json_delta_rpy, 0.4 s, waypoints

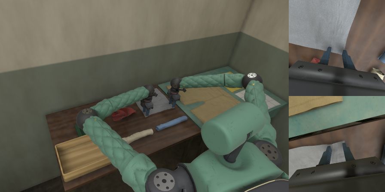R 844 -232 23, 0 0 -100, -99 -15 0, 36. L 811 6 23, 0 0 -100, -99 -15 0, 36. Camera -224 486 1073, 72 -32 -62, -35 -93 7

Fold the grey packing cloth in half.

{"right": {"position": {"x": -0.3, "y": 0.2, "z": -11.7}, "rotation": {"roll": 0.0, "pitch": -0.1, "yaw": 0.0}}, "left": {"position": {"x": -0.2, "y": 0.0, "z": -11.8}, "rotation": {"roll": 0.0, "pitch": -0.1, "yaw": 0.0}}}
